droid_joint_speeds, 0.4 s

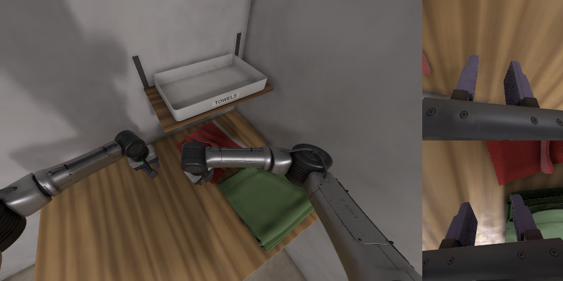R joints 72 18 -84 101 66 -101 50, 484 -32 110, 9 -15 -98, 50 -85 17, 48. L joints 81 35 -97 86 85 -72 69, 584 180 80, 3 -10 -99, -31 94 -10, 37. Torso joints 284. Base. Camera 233 -14 665, 59 -11 -80, -19 -98 0

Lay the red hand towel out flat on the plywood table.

[-0.01, 0.09, -0.04, 0.24, 0.03, -0.02, 0.16, 0.48, 0.00, 0.00, 0.00, 0.00, 0.00, 0.00, 0.00, 0.61, -0.002, 0.061, 0.022, 0.000]
